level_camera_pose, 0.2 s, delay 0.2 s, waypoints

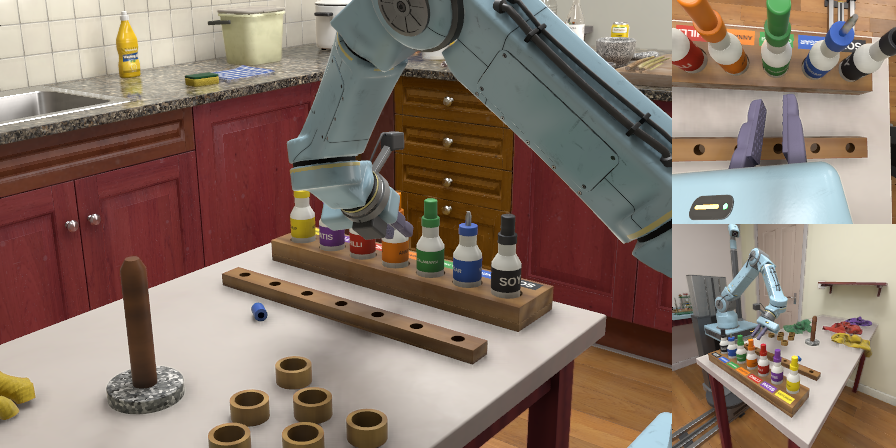R 80 379 1137, 53 64 56, 83 -25 -50, 19. Camera 506, -1 31 95, 100 3 0
R520595534553564556583475450019

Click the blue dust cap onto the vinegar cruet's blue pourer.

R508599535542580542590469468030
